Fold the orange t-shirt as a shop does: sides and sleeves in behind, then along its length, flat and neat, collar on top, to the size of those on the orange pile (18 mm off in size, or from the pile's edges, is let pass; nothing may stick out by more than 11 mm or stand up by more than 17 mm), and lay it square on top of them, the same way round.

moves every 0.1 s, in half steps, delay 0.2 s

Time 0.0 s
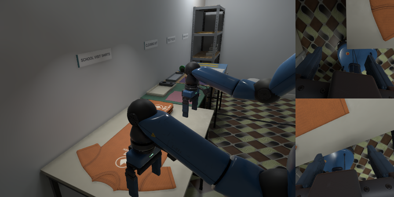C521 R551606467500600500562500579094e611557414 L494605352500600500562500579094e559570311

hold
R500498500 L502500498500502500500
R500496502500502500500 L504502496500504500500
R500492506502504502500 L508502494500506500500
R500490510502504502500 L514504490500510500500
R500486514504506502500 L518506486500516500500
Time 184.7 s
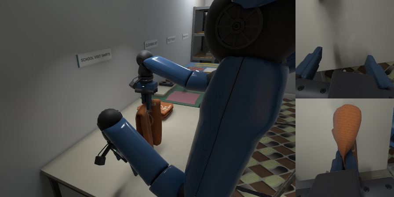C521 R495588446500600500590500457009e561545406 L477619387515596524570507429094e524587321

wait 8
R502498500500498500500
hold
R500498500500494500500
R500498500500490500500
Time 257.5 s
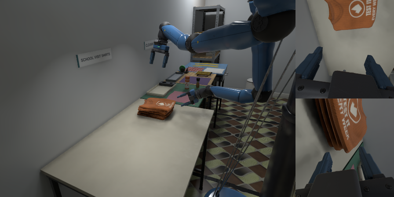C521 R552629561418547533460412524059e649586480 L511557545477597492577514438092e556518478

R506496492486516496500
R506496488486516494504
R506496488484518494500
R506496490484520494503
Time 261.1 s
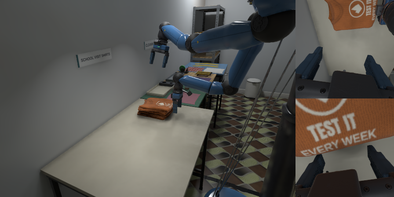C521 R546638543500600500543500590094e616585506 L511557546477597492577514438092e556517479

R500500500
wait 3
R498500500
R496500502
R494498504
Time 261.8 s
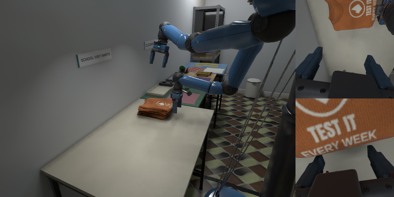C521 R546638543500600500543500590094e616585506 L511557546477597492577514438092e556517479

R492498504
R490500504
R490500504
R490500504
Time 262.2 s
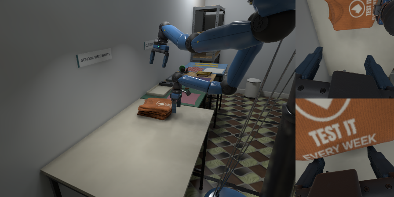C521 R544638544500600500543500590094e615585507 L511557546477597492577514438092e556517479

R490500504
R490498504
R490498506
R490500504
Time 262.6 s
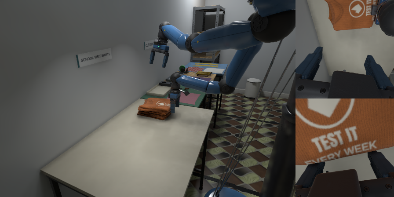C521 R542638545500600500543500590094e613584508 L511557546477597492577514438092e556517479

R492500504
R494498504
R496498502
R496500500
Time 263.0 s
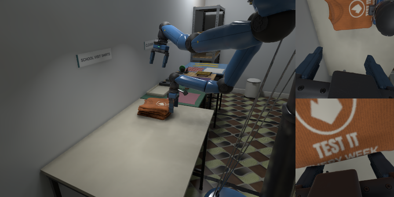C521 R540638546500600500543500590094e611583509 L511557546477597492577514438092e556517479

R498500500
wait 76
R502498500
R504496498
R508496498
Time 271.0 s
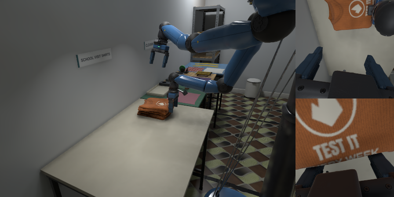C521 R539638546500600500543500590094e610583509 L511557546477597492577514438092e556517479

R510494498
R514492496500498500500
R516490496500496500500
R518488498500494500500
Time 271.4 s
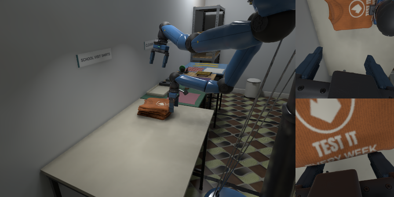C521 R541637546500600500543500590094e612584508 L511557546477597492577514438092e556517479

R518484500500494500500
R518480504500490498500
R516478508500486498495
R514476514502484500500
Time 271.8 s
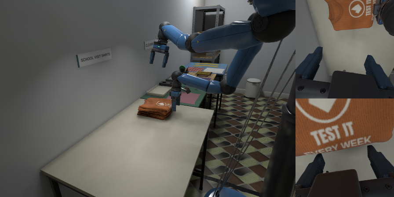C521 R544634546500600500540500592094e614584508 L511557546477597492577514438092e556517479

R512472522502480500490
R508470528504476498500
R502468534504474498495
R500470540504472498500
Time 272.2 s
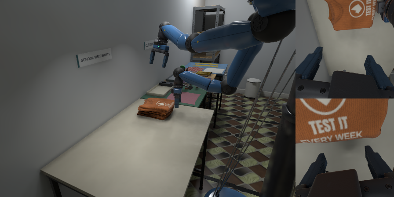C521 R548628550500600502525498597084e614584509 L511557545477597492577514438092e556517479

R496470544506470500495
R494474544508468500500
R492478546510468500495
R488484548510470500500
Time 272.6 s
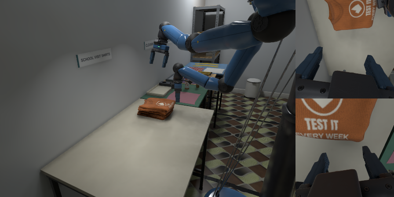C521 R547622559500600506503494600074e611582513 L511557546477597492577514438092e556517479

R486488548510470500496
R482492548512470502500
R480496548512470504495
R476500548512470504500
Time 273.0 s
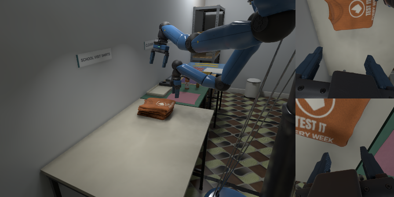C521 R545619568498599512483488598065e608581516 L511557545477597492577514438092e556517479

R474504546514470504496
R470504542514468506500
R468506540514468508496
R464508538514470510500
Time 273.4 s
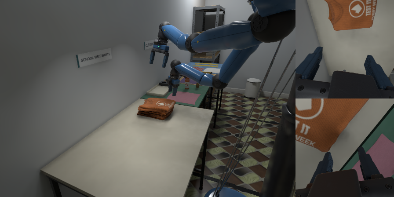C521 R539619578492598520461479590056e606579519 L511557546477597492577514438092e556517479

R462510534514470510497
R460510532514470512500
R458512528514470512497
R458514524512472512500
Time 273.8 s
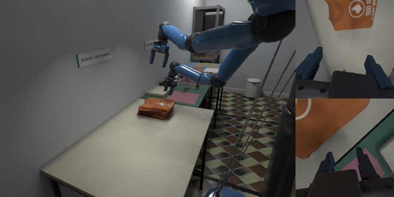C521 R532621587480594526443467575049e604578522 L511557546477597492577514438092e556517479

R460516522510474512497
R462518520510476512500
R466520518508478512500
R470522514508482510500
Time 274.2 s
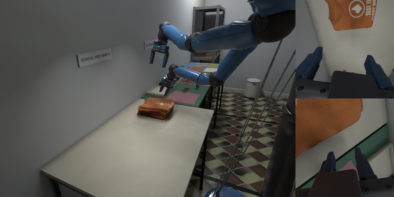C521 R522624593466590529432456558043e603576524 L511557546477597492577514438092e556517479

R472522512506484508500
R474524508504488508500
R478526508504490508497
R482528506504492506500
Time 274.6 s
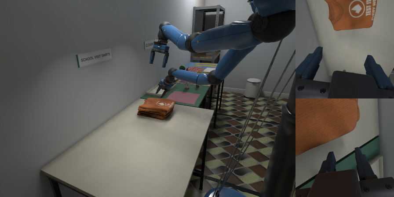C521 R515629596456585528427448545043e601574527 L511557546477597492577514438092e556517479

R484526506504494506500
R484522504502494504500
R488522504502494504500
R490520502
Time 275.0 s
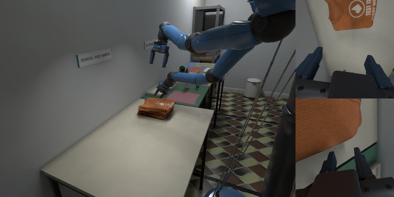C521 R511635598450582527428443539040e599572529 L511557546477597492577514438092e556517479

R492516502502498502500
R494512502
R496512500500498502500
R496508500
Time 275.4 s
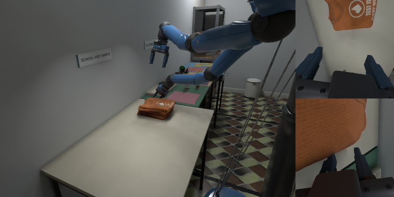C521 R508640598447581526428441536040e596570532 L511557546477597492577514438092e556517479

hold
R498500500
R500500500
hold
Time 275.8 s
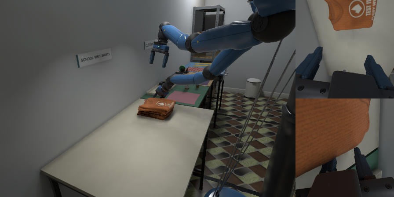C521 R507642599446580526428440535040e595568533 L511557546477597492577514438092e556517479

hold
L500502500
Re504510496 L500506500e500508500
R500498500e506520494 L500512498e500516500
Re508528492 L500520498e502522500
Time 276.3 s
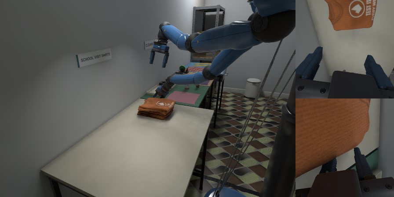C521 R507642599446580526428440535040e595569533 L511557546477597492577514438092e556518479

Re508534492 L500524500e502526500
R500498500e508540492 L502530500e502532500
Re508544492 L502534500e502536500
Re508546494 L500538500e500538500
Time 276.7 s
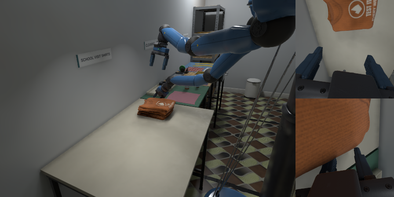C521 R507642599446580526428440535040e597576531 L511562545477597492577514438092e556524478

Re506546494 L500538500e500540500
Re504544496 L500538500e500540500
Re504542496 L500538500e500540500
Re502538498 L500536498e500538500
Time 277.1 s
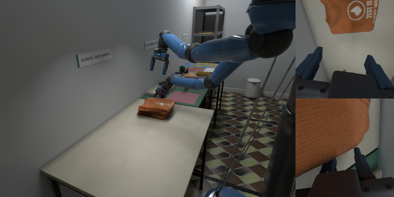C521 R507642599446580526428440535040e598587530 L511571546477597492577514438092e556533479

Re502534498 L500532498e500534500
R500500498e502528498 L500528500e500528500
Re500524500 L500522500e502524500
R500500500 L502516500e502518500
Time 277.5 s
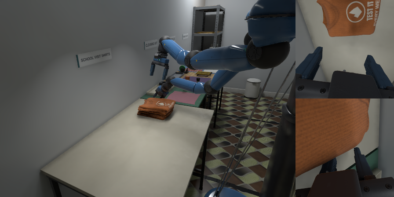C521 R507642599446580526428440535040e598593530 L511578545477597492577514438092e556539478

L502510500
hold
hold
L500500498
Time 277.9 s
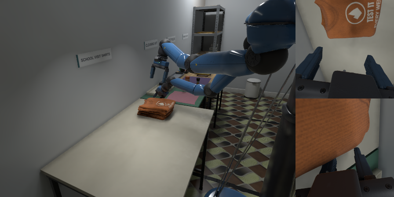C521 R507642599446580526428440535040e598596530 L511582546477597492577514438092e556542479

hold
hold
L498500498500498500500
L498500496502496500495
L494502494504494500500
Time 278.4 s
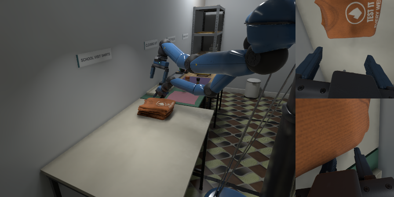C521 R507642599446580526428440535040e598596530 L511582545477597492577514438092e556542478

L492506492506492500493
L488506490508490500500
L484506486508488498493
L482510484508486498500
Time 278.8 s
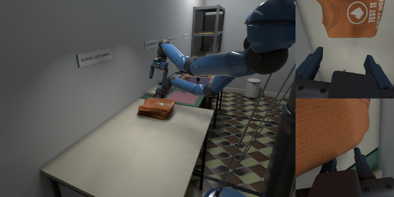C521 R507642599446580526428440535040e598596530 L509583544477597495580516443085e555545477

L480510484510484498500
L480512482514480498500
L476512480514478498495
L474516480514478498500
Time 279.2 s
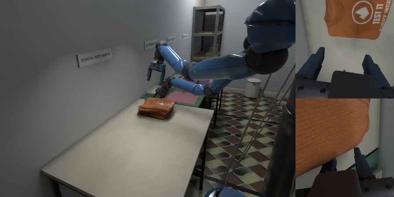C521 R507642599446580526428440535040e598596530 L505585541479598500587519453084e553551474

L474518480516476496500
L474520478518474496500
L472520480518474498496
L472522480518472498500
